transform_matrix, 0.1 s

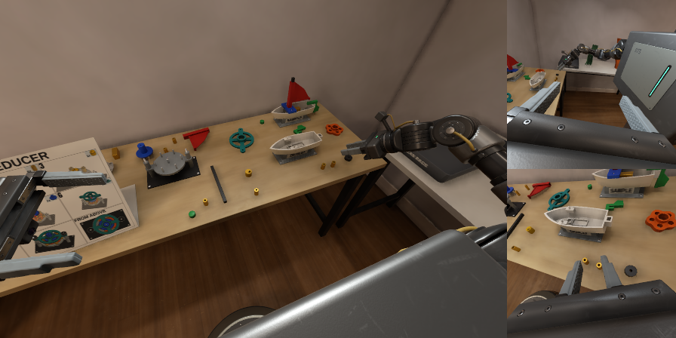R 506 -538 118, 65 35 -67, 45 -89 -3, 34. L 335 144 369, -17 -97 -15, -98 18 -5, 110. Base. Camera 123 -28 619, 62 -23 -75, -35 -94 0
right matrix: 0.607 0.452 0.653 0.506 0.287 -0.892 0.350 -0.538 0.741 -0.025 -0.671 0.118; gripper: 0.034
left matrix: -0.080 -0.983 -0.166 0.335 -0.141 0.176 -0.974 0.144 0.987 -0.055 -0.152 0.369; gripper: 0.110
base: 0.000 0.000 0.000

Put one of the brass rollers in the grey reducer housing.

right matrix: 0.567 0.499 0.656 0.508 0.327 -0.867 0.376 -0.546 0.756 0.001 -0.655 0.081
left matrix: -0.080 -0.983 -0.167 0.335 -0.140 0.177 -0.974 0.144 0.987 -0.055 -0.152 0.369
